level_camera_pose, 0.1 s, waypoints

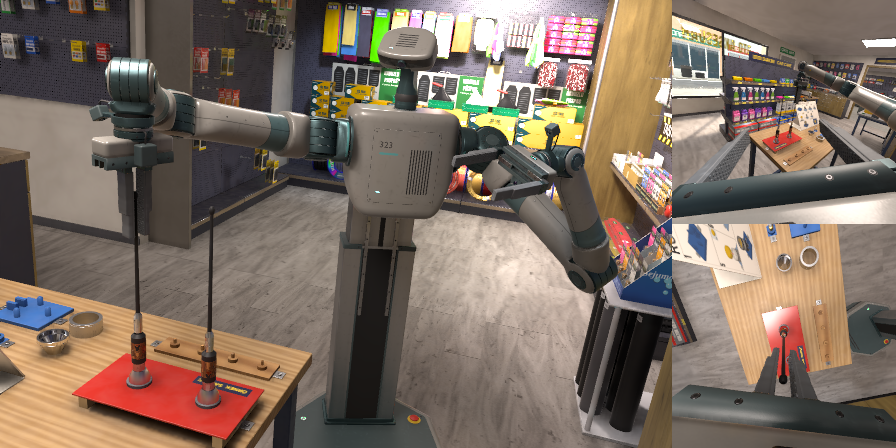R -328 350 973, 0 100 0, 62 0 78, 18. L 324 252 1199, -88 12 -46, -47 -30 83, 128. Base. Camera 695, 3 30 95, 100 -8 0
R418587493500600500562500578018 L581563550412512454453470583128 B500500500

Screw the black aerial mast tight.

R418587493500600500486500599017
